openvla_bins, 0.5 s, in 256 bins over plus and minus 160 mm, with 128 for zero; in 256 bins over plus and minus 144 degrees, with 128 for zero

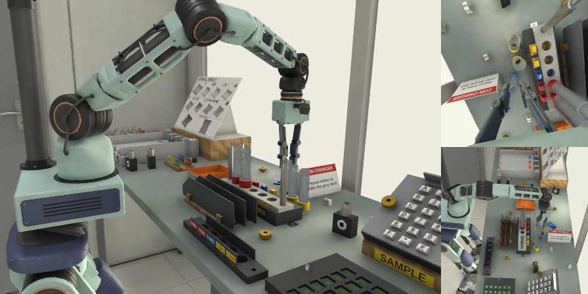R 203 43 1041, -1 98 21, -87 10 -49, 24. Base. Camera 383, 0 -98 -21

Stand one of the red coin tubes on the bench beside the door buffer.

128 128 128 128 128 128 81 128 128 128
